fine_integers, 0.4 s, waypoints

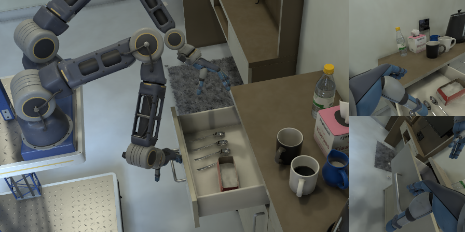R 547 -211 100, 0 0 -100, 71 70 0, 81, tips 13 -10 103, 18 89 104, 3 90 105, -10 89 102. L 753 -42 260, -3 -60 -80, -100 6 0, 81, tips 13 10 103, 18 -89 104, 3 -90 105, -11 -90 103. Camera 529 -1216 1368, 5 70 -71, 98 -16 -9
54695,-21065,10019,12111,28969,-31,8060,1254,-1036,10329,1774,8900,10427,331,8963,10528,-988,8909,10244,75261,-4250,26007,17850,-18990,6061,8060,1258,1037,10328,1756,-8880,10433,305,-8986,10520,-1054,-9023,10254

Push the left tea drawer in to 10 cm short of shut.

61139,-21145,10029,12083,29000,-21,8060,1251,-1032,10330,1776,8896,10428,329,8961,10529,-1056,8988,10219,75262,-4260,26005,17856,-18991,6059,8060,1262,1044,10352,1751,-8895,10430,312,-8979,10524,-1046,-8946,10259
